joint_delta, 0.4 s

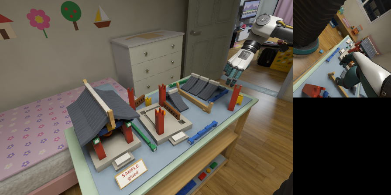R joints 17 49 88 86 -96 -92, 425 -406 214, 20 2 -98, -8 100 0, 42, tips 15 18 125, 24 75 125, 6 75 125, -10 41 66, -21 39 60. Torso joints 436. Base. Camera 210 268 545, 66 -51 -55, -64 -76 -7

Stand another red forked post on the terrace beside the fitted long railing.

R551507365493443331501t500500500i500500500m500500500r500500500l500500500 B500500500
